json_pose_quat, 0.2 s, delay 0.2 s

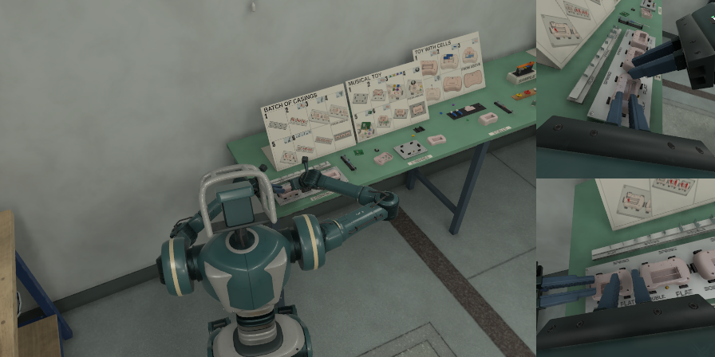R 517 -282 876, 68 18 -71, 22 -98 -4, 22. L 507 -211 865, 26 -79 -56, -95 -31 0, 12. Base. Camera -866 30 2242, 72 -10 -68, -19 -98 -6
{"right": {"position": [0.517, -0.282, 0.876], "rotation": [0.059, -0.920, -0.093, -0.377], "gripper": 0.022}, "left": {"position": [0.507, -0.211, 0.865], "rotation": [0.274, 0.715, -0.520, 0.379], "gripper": 0.012}, "base": [0.000, 0.000, 0.000]}

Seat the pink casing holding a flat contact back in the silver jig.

{"right": {"position": [0.517, -0.282, 0.874]}, "left": {"position": [0.507, -0.211, 0.860]}}
